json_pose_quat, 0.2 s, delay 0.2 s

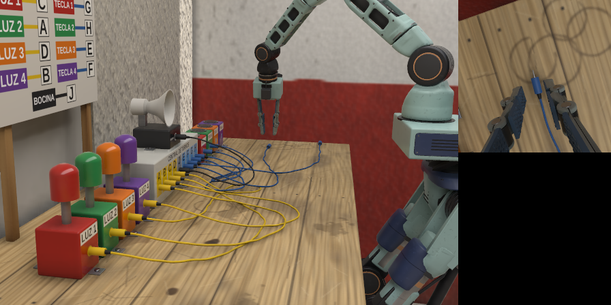R 482 -361 874, -3 -25 -97, -99 11 0, 30. Base. Camera 374 1523 1205, 13 -97 -22, -99 -13 1
{"arm": {"position": [0.482, -0.361, 0.874], "rotation": [0.095, 0.664, -0.737, 0.084], "gripper": 0.030}, "base": [0.000, 0.000, 0.000]}

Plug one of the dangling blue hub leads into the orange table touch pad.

{"arm": {"position": [0.481, -0.361, 0.831], "rotation": [0.094, 0.664, -0.737, 0.085]}}
